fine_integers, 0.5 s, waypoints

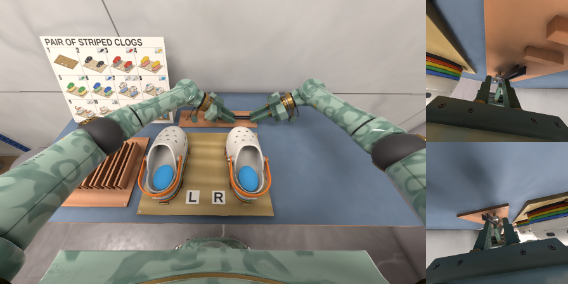R 610 -170 26, 0 82 -58, -100 0 0, 25. L 608 -79 25, -1 -82 -57, 100 -1 0, 25. Base. Head 0 55. Camera 180 0 458, 57 0 -82, 0 -100 0
61012,-16996,2602,-16422,16491,8507,2515,60820,-7939,2503,16506,16395,-8643,2507,0,0,0,7,9596

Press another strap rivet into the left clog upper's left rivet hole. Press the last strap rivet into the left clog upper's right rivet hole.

60966,-17022,2301,-16325,16471,8418,547,60907,-7928,2243,16520,16386,-8605,997,10,-2,6,9,9596
